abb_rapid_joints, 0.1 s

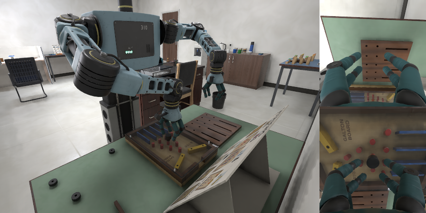R joints 71 13 -109 104 66 -73 -82, 309 19 852, -1 0 -100, -100 0 1, 48, tips 19 -33 131, 19 32 131, -19 23 129, -19 -23 129. L joints 71 102 -99 132 74 -67 -145, 292 384 929, 0 0 -100, 100 3 0, 49, tips 18 33 131, 19 -33 131, -19 -33 131, -19 33 131. Torso joints 781. Base. Camera 722 -417 1256, -68 61 -41, 67 74 -2
T_ROB_R: MoveAbsJ [71.3,13.0,-109.3,104.3,66.2,-72.6,-82.0], vmax, fine, tool0;
T_ROB_R: g_MoveTo 48.2;
T_ROB_R: Set_thumb [18.6,-32.6,130.7];
T_ROB_R: Set_index [18.6,31.7,130.9];
T_ROB_R: Set_middle [-18.6,22.6,129.3];
T_ROB_R: Set_ring [-18.6,-22.7,129.1];
T_ROB_L: MoveAbsJ [71.3,101.6,-98.7,131.7,73.9,-67.4,-145.5], vmax, fine, tool0;
T_ROB_L: g_MoveTo 49.5;
T_ROB_L: Set_thumb [18.5,32.8,130.8];
T_ROB_L: Set_index [18.6,-32.9,131.4];
T_ROB_L: Set_middle [-18.6,-32.9,131.0];
T_ROB_L: Set_ring [-18.6,32.5,131.2];
Set_torso [781.0];
Set_base [0.0,0.0,0.0];

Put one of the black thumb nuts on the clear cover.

T_ROB_R: MoveAbsJ [73.0,14.8,-108.2,107.6,67.4,-74.1,-81.6], vmax, fine, tool0;
T_ROB_R: g_MoveTo 51.1;
T_ROB_R: Set_thumb [18.6,-33.7,130.7];
T_ROB_R: Set_index [18.6,33.5,131.1];
T_ROB_R: Set_middle [-18.6,32.0,130.4];
T_ROB_R: Set_ring [-18.6,-32.0,130.4];
T_ROB_L: MoveAbsJ [70.7,90.4,-98.0,136.3,69.6,-71.4,-115.7], vmax, fine, tool0;
T_ROB_L: g_MoveTo 50.1;
T_ROB_L: Set_thumb [18.5,33.0,130.9];
T_ROB_L: Set_index [18.6,-33.3,131.5];
T_ROB_L: Set_middle [-18.6,-33.3,131.1];
T_ROB_L: Set_ring [-18.6,32.9,131.2];
Set_base [0.1,0.0,0.0];
